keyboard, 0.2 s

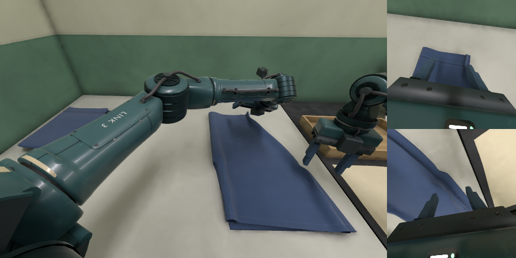R 346 340 292, -6 100 -6, 93 4 -37, 66. L 200 315 552, -15 67 73, 98 21 0, 74. Base. Head 26 37. Camera 1208, 0 60 80, 100 0 0

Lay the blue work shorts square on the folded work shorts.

R> a4 f1 w5 k1 e5 j1 z4 L> a9 f3 s13 k1 q7 l2 z3
